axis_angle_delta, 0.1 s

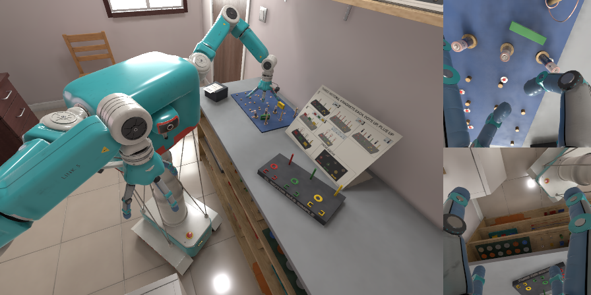R 339 -247 324, 0 0 -100, 0 100 0, 126, tips 0 -73 123, 72 0 123, 0 72 123, -72 0 123. L 225 626 108, 0 -1 -100, 42 -91 1, 25, tips 0 19 111, 93 0 111, 0 -19 111, -93 0 111. Base. Camera 629 -386 745, -40 59 -70, 82 57 2

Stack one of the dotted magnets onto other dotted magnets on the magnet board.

left position: -3.7 3.2 -2.1; rotation: 0.23 0.08 0.97 2.1; gripper: 2.5; thumb: 0.0 0.0 0.0; index: 0.3 0.0 -0.3; middle: 0.0 0.0 0.0; ring: -0.3 0.0 -0.3
base: 0.0 0.0 0.0
